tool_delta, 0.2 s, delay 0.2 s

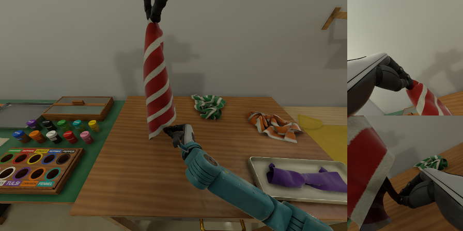R -18 386 339, -75 41 52, 57 0 82, 0, tips 14 39 125, 21 47 125, 5 47 125. L -43 27 370, -21 82 53, 30 57 -77, 0, tips 12 -47 123, 21 -43 123, 5 -53 126. Base. Head 0 42. Camera 1309, 0 67 74, 100 0 0

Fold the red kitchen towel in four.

R500500500t505532484i497480490m500491495 L500500500t507474487i497516491m500512494
